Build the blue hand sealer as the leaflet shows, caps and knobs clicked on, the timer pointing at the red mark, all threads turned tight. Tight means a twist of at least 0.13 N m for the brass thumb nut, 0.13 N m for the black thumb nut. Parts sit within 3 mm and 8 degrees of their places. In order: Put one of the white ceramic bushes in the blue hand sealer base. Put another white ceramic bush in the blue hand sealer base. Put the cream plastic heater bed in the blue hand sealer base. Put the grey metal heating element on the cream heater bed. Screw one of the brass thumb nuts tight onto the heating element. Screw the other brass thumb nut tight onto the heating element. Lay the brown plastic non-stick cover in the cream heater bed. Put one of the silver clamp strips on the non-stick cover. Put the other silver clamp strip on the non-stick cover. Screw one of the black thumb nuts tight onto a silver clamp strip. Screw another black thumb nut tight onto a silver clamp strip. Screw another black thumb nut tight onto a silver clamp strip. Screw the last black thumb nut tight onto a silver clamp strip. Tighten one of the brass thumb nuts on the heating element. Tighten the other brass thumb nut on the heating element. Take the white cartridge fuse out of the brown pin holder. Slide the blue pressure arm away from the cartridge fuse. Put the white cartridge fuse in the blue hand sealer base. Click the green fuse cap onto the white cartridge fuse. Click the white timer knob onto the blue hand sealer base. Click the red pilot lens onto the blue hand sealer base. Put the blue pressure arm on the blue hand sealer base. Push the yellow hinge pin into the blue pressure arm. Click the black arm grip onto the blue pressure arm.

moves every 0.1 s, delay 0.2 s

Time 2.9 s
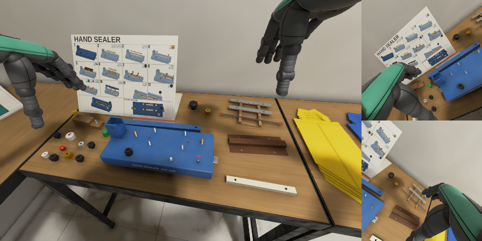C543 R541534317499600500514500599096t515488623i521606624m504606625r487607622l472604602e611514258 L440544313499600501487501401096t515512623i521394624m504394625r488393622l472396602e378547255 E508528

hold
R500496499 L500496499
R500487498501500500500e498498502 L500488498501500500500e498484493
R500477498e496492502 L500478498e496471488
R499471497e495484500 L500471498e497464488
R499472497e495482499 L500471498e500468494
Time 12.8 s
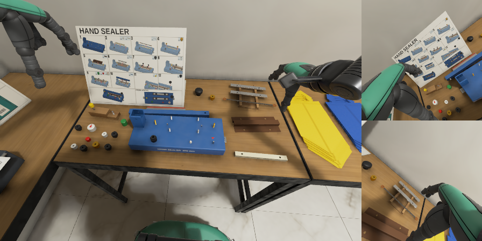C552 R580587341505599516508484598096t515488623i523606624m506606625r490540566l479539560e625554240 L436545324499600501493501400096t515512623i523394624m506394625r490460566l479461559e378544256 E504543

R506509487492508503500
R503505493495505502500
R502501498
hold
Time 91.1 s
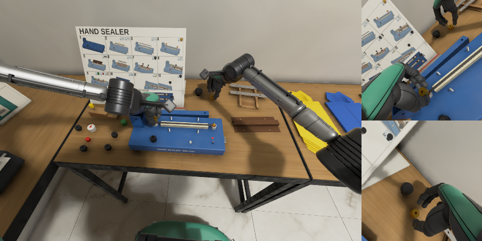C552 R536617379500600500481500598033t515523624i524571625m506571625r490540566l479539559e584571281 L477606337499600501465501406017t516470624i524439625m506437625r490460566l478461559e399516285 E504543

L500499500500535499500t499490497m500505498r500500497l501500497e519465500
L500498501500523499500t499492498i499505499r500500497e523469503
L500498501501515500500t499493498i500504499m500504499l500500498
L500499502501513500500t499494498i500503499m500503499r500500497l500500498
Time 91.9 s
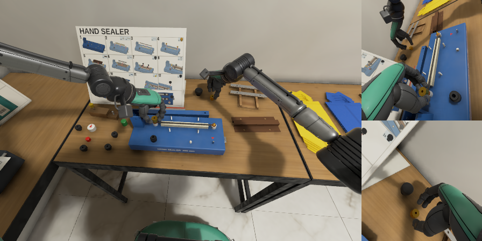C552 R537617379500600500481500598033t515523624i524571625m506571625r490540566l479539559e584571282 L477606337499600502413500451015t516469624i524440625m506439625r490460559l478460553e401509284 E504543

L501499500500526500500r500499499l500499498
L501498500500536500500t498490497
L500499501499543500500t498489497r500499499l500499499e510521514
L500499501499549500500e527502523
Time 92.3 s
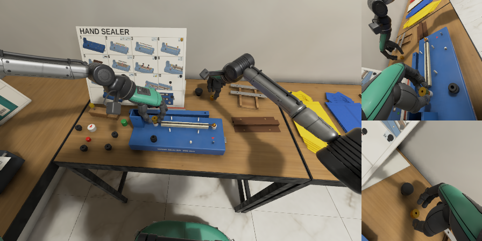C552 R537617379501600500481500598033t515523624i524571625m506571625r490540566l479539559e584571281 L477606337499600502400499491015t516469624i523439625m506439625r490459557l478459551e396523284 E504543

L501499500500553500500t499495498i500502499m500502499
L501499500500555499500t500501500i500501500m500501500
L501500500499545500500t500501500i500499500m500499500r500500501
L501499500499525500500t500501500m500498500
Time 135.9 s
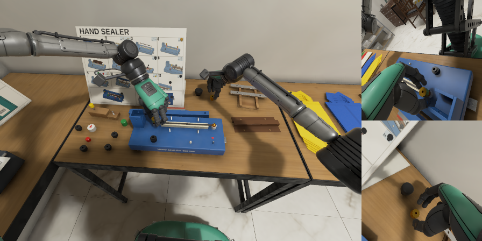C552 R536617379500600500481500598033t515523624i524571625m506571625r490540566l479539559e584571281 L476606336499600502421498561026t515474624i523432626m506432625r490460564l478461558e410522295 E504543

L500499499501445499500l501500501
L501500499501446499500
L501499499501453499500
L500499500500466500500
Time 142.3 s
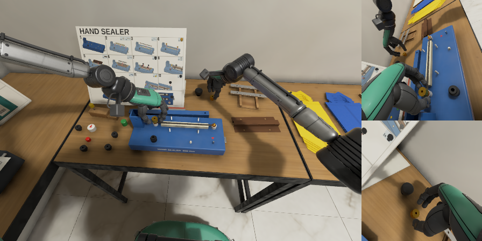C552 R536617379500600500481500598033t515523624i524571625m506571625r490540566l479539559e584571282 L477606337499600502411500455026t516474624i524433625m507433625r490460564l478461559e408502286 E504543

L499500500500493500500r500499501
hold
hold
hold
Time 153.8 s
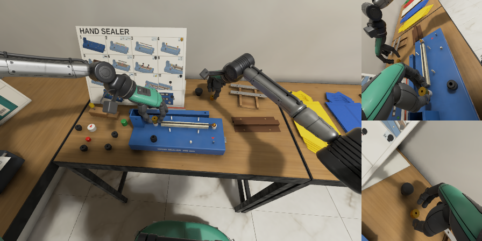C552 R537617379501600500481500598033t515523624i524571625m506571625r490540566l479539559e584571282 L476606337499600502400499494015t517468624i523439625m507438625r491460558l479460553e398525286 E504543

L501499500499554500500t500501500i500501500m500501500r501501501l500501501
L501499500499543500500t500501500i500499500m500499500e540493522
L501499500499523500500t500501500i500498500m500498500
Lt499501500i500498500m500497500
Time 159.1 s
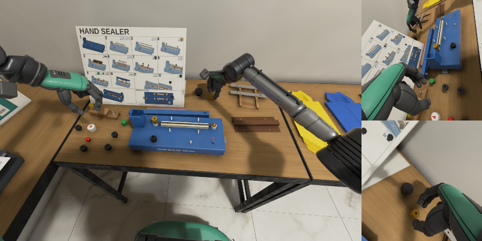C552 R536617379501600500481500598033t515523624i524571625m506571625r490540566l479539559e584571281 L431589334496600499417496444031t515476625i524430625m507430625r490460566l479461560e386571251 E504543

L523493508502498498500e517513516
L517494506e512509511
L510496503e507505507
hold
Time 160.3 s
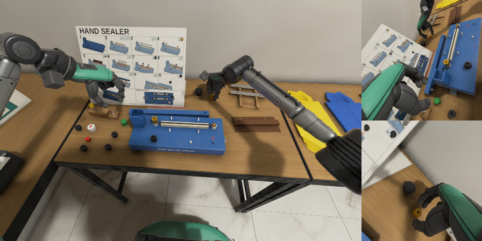C552 R536620378500600499480501598030t515525625i524570625m506569625r490540566l479539559e584572281 L449587338499600500431499427031t515476625i524430625m507430625r490460566l479461560e395579258 E504543

Rt500505500i500496500m500495500 L529505497501480500500
Rt500504500i500496500m500495500 L529505498500479500500
Rt500504500i500496500m500495500 L528504498500479500500
Rt500502500i500496501m500499500 L528505498500480500500
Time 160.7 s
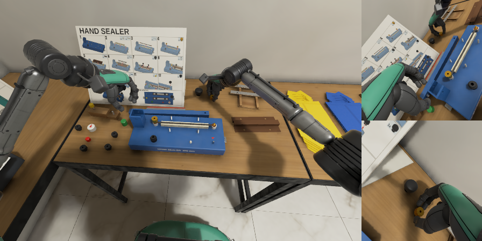C552 R536621378500600499480501598019t515530625i524565625m506564626r490540566l479539559e583572281 L459589337499600501452500412031t515476625i524430625m507430625r490460566l479461560e400583261 E504543

Rt500500499i500496500 L529505498501480500500
Ri500495500 L528506498501480500500
R500499500t500502499i500498499m500498499 L524515498500483500500
R500497500t501511498i499496499m500495498r500500499 L518524499500487500500
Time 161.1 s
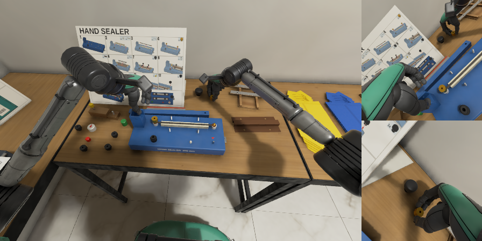C552 R536621378501600499480501598017t515530624i524561626m507563626r490540566l479539559e583572281 L471591337499600501479501402031t515476625i524430625m507430625r490460566l479461560e410587267 E504543

R500493500t502518496i498494498m499492497r500500497l501500497 L510525499500493500500
R500489500t502517495i498493498 L503519499
R500488499t501515495i498492497r500500497 L500511499
R500490499m500492497r500500497l501500498
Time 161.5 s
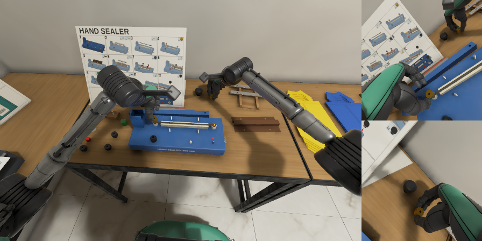C552 R536618378500600499480501598014t515533624i524561626m506562625r490540563l479539557e584571281 L476601336498600501491501400031t515476625i524430625m507430625r490460566l479461560e414591265 E504543

R500494500t501514496l500500498
Rr500500497l500500498
Rl500500498
Rr500501497l500501498
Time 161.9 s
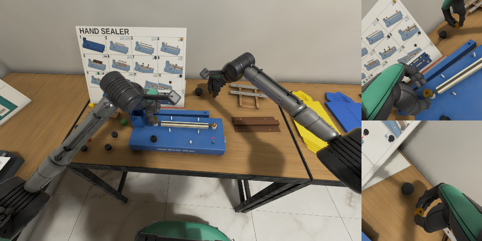C552 R536616378500600499481501598014t515532624i523561625m506562625r490540560l479539555e584571281 L476602336498600501491501400031t515476625i524430625m507430625r490460566l479461560e414591265 E504543

hold
hold
Ri499493498r499501499l500501499 L500499500
hold
hold
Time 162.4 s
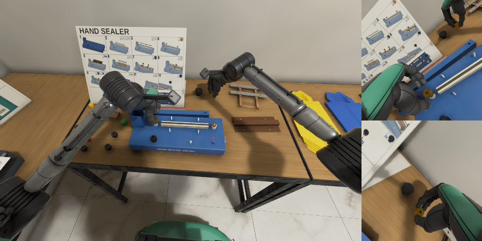C552 R536616378500600499481501598014t515532624i523561625m506562625r491541557l479540553e584571281 L476601336498600501491501400031t515476625i524430625m507430625r490460566l479461560e414591265 E504543

Rr500501499l500501499
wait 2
L500500500499520500500t500498500
L500501500499541500500t501493499i500502500m500502500r500500499l500499499
L499501500500551499500t500498500i500501500r500499500
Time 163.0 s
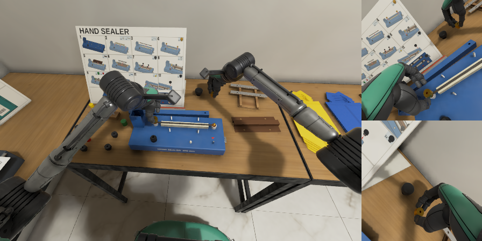C552 R536616378500600499480501598014t515532624i524561625m506562625r490542556l478542551e584571281 L476601336498600501489500401031t515476625i524430625m507430625r490460566l479461560e412590264 E504543

L499501499500551499500t500497500
L499500500500551499500t500502500i500501500m500501500r500500501l501500501
L500500500500552499500e500488516
L500500500500552499500t500502500
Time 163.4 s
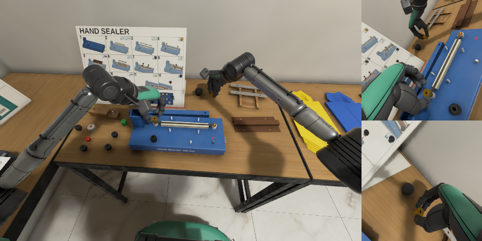C552 R536616378500600499480501598014t515532624i524561625m506562625r490542556l478542551e584571282 L476602336498600501427499431026t515472624i524431625m507432625r490459566l478460559e403583266 E504543

L500500500499552499500
L499500501500551500500
L500500501500552500500
L500501500500552500500
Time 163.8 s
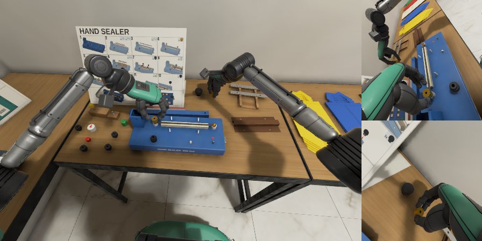C552 R536616378500600499481501598014t515532624i524561625m506562625r490542556l478542551e584571281 L476603336499600501400499508027t515474624i524432625m507432625r490460566l479461560e408579276 E504543

L501501500500552500500e521474534
L501501500500551500500e515461534
L499501500500551500500t500498500i500502500m500502500e514455532
L499501500500551500500i500501500m500501500r500500499e518456528
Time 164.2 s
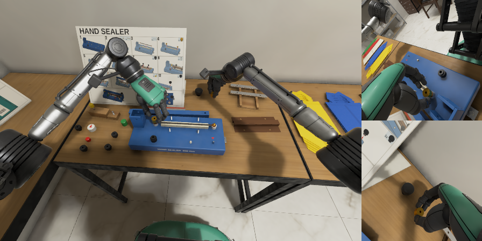C552 R536616378501600499481501598014t515532624i524561625m506562625r490542556l478542551e584571281 L477603336499600501432499573027t515474624i524432625m507432625r490460566l479461560e417568290 E504543

L499501500500547500500t500493498i500502499m500503499r500500498l500500498e520460523
L499500500500530500500t499500500i500499500m499500500r500500499l500501500
L500500500500512500500t500497500i500501500m500502500l500500499
Lt501495499i500503500m500503499r500499498l500500498
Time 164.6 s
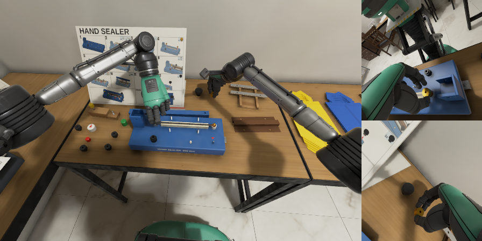C552 R536617378500600499481501598014t515532624i524561625m506562625r490542556l478542551e584571281 L476603336500600501485499599020t515470623i524434625m507434625r490460565l479461559e424553299 E504543

Lt500500501i500500501m500501500r500500501l500500501
L500500498t500501500i500499500l500500501e498497501
L501505491t500503501i500500501e493496499
L503509486500500500500t500502500i500501500e491496498
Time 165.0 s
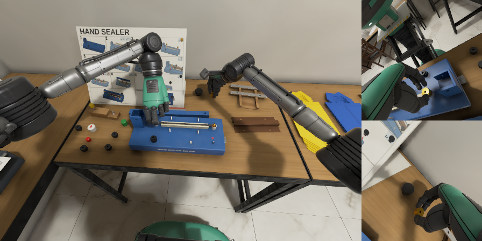C552 R536617378500600499480501598014t515532624i524561625m506562625r490542556l478542551e584571282 L477604337500600501489499599018t515468624i524435625m506436624r490460565l479461559e424553299 E504543

L510508492499500500500e503494503
L517506503t499493499e517493508
Rt500514495 L515501513t499489499e522493508
L504499518t500493499
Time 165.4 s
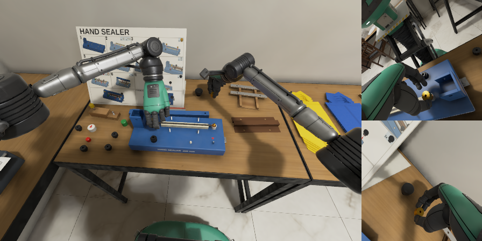C552 R536617378501600499480501598014t515532624i524561625m506562625r490542556l478542551e584571281 L479606334500600501489499599028t516479625i524435625m506435625r490460566l479461559e425550300 E504543

L489500515t500499500
L479500509
L472501501i500505499
L473501494t500501500i500512498
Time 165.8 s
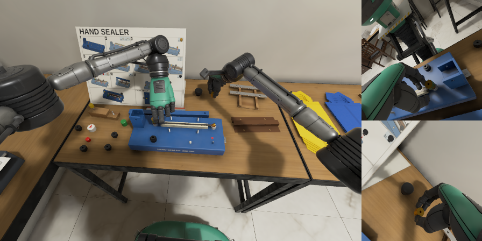C552 R536617378500600499480501598014t514532624i524560625m506562625r490542556l478542551e583571282 L479606340501600500489500599023t515469624i523428627m506435625r490460566l479461559e428549302 E504543

L480502487i499512498m501505500
L494501483i500503499m501509498
L510500484i500499500
L521499489m500501500e506499503
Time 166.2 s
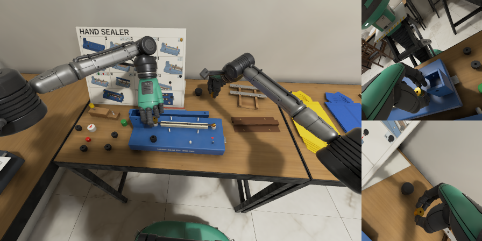C552 R536617378500600499480501598014t514532624i524560625m506562625r490542556l478542551e584571281 L471607336500600501489499599019t515470624i523438625m506435626r490460566l479461559e420550298 E504543

L526499499m500499500
L526499508
Rt502514496 L519499514t490494499m500499500
L506499517t493491498
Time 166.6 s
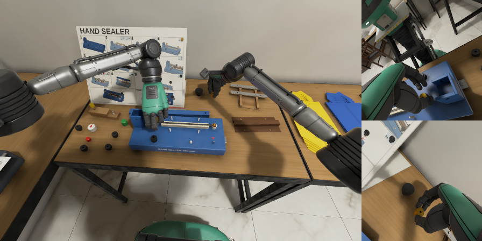C552 R536616378501600499480501598014t514532624i524560625m506562625r490542556l478542551e584571281 L480606334500600501489499599026t520477625i524437625m506436625r490460566l479461559e425550300 E504543

L489499515t498498499
L478500510t501500500i500499500
L471501501
L472501494i500511498
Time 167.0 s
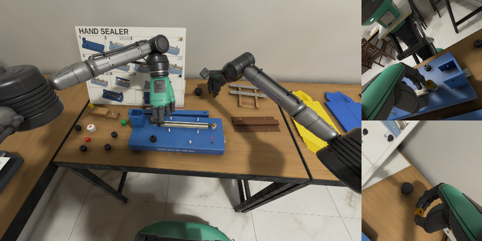C552 R536616378500600499481501598014t514532624i524560625m506562625r490542556l478542551e583571282 L479606340501600500489500599022t514470624i523429626m506436625r490460566l479461559e428549302 E504543

L480501487i499512498m501504499
L493501485t500503500i500501500m501505498e483498494
L509501492i500496500
L518501503i500495501m500498500
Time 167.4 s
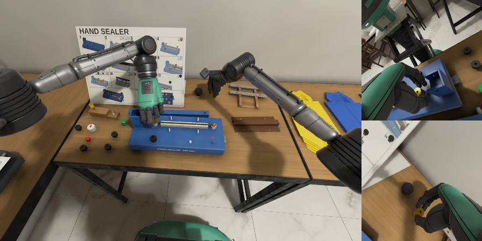C552 R536616378500600499480501598014t514532624i524560625m506562625r490542556l478542551e584571281 L472606336500600501489499599020t515471624i523438625m506434626r490460566l479461559e420549298 E504543

L515501506
Lt500501500
hold
hold
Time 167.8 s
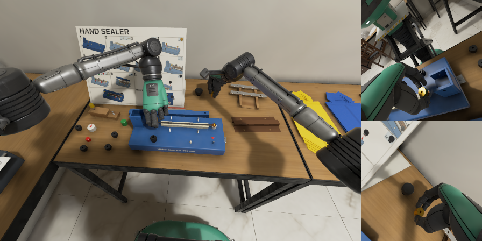C552 R536616378500600499481501598014t514532624i524560625m506562625r490542556l478542551e584571281 L476607336500600500489500599026t515473624i523432626m507433625r490460566l479461559e424549300 E504543

hold
hold
L501499500500479500500
L501499500500458500500
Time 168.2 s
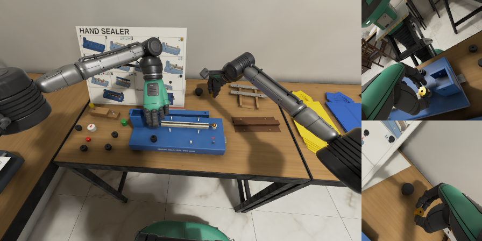C552 R536616378500600499480501598014t514532624i524560625m506562625r490542556l478542551e584571282 L476607336500600501489499599026t515474624i523432626m507433625r490460566l479461559e424549300 E504543

L500499499500447499500e459504481
L500498499500447499500
L501498499500446499500
L501499499500446499500
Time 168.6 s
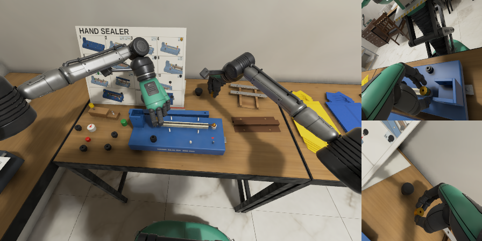C552 R536616378500600499480501598014t514532624i524560625m506562625r490542556l478542551e584571281 L477607337500600501438499578026t515474624i523432626m507433625r490460566l479461559e410551293 E504543

Rt503515496m500492496 L500499499500446499500e461494470
L500499499500447499500
L500499499500449499500
L500500499500452499500
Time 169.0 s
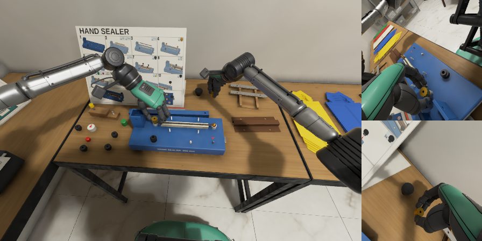C552 R536616378500600499480501598014t515532624i524561625m506561625r490542556l478542551e584571281 L477606337499600501400499505026t515474624i523432626m507433625r490460566l479461559e395550282 E504543

L501499500501454499500
L501499499501456499500e491504487
L501499499500455499500t500496500i500506500m500504500e498519490
L500500499500451500500m500505500e505527496
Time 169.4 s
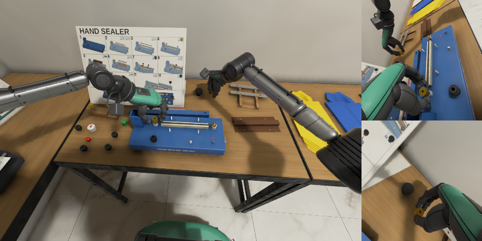C552 R536616378500600499480501598014t515532625i524561625m506561625r490542556l478542551e584571281 L477606337499600502418500442026t515474624i523432626m507433625r490460566l479461559e388548274 E504543

L500499501501463500500t500496500i500507499m500505500
L500499501500499500500t500496500m500502500
L500500500499533501500t500501500i500501500
Rt500515495m500493497 L499500500500547501500t500496499i500502500m500503499r500500499
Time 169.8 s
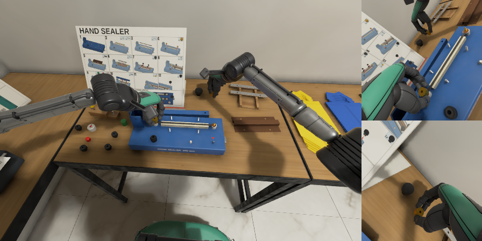C552 R536616378500600499480501598014t515532625i524561625m506561625r490542556l478542551e584571282 L477606336500600502453502412018t515471624i523439625m507437626r490460566l479461559e389555273 E504543

L499500501501548500500t500492498i499504499m500505498r500500497l500500497
L500499501500549499500t500489497i499505498l501500497
L500499500500551500500r500500497
L501499500500553500500t500489497i499506498m499505498r500500497l501499498
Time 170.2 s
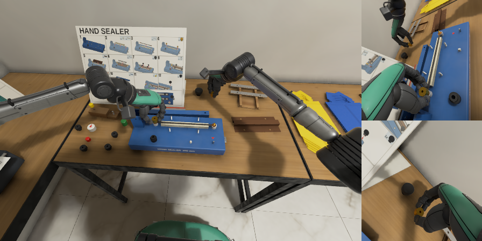C552 R536616378500600499481501598014t514532624i524560625m507562625r490542556l478542551e584571282 L476606337498600502406499465015t516469624i523440625m507439625r490460564l479461557e390553275 E504543

L501499500500556500500r500500497l500500498
L501499500499559500500r500500497l500500498e539503534
L501499501499560500500t499489497r500500497l500500498
L501498501499559500500e546492533
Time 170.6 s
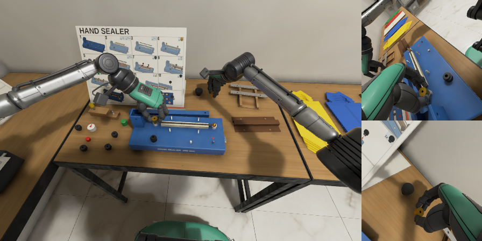C552 R536616378501600499481501598014t514532624i524560625m507562625r490542556l478542551e584571282 L476607336499600502405498531014t516469624i523440625m506439625r491460561l479460555e402556286 E504543

L501498501500559500500t498490497i499507498r500499498l500499498
L502498501500559500500t499494498i500504499m500502499l500500499e546487524
L502499500500559501500t500499500i500501500m500501500r500500501l500500501e542477522
L502498500500550501500t500501500i500499500m500499500e533470518
